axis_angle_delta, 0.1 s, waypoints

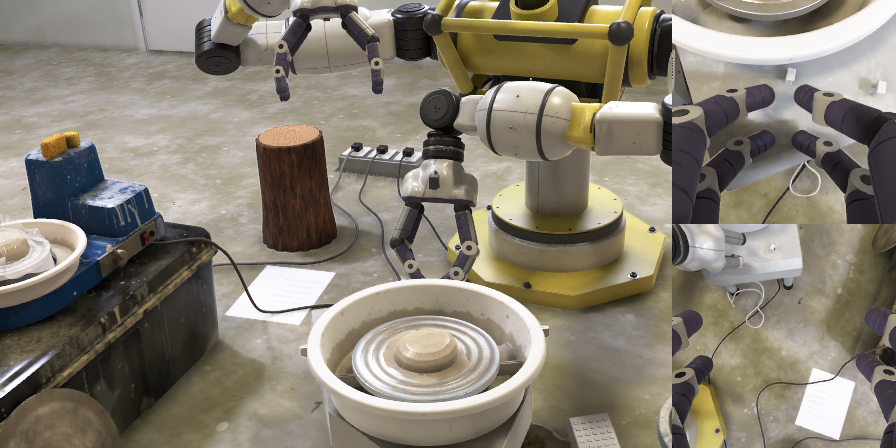R 600 -324 653, 46 26 -85, 50 -87 0, 180, tips 29 -103 234, 29 102 235, -29 102 235, -29 -102 235. L 799 0 342, 53 13 -84, 27 -96 3, 20, tips 29 23 235, 29 -23 234, -29 -23 234, -29 22 234. Camera 2122 638 1189, -76 -49 -44, -51 86 -8

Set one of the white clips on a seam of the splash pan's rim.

right position: 0.0 0.0 0.1; rotation: 0.48 -0.25 0.84 0.1; gripper: 18.0; thumb: 0.0 0.0 0.1; index: 0.0 0.0 0.0; middle: 0.0 0.0 0.0; ring: 0.0 0.0 0.0
left position: 0.3 -0.2 -0.3; rotation: -0.30 0.91 0.28 5.0; gripper: 2.1; thumb: 0.0 0.1 0.0; index: 0.0 0.0 0.0; middle: 0.0 0.0 0.0; ring: 0.0 0.1 0.0
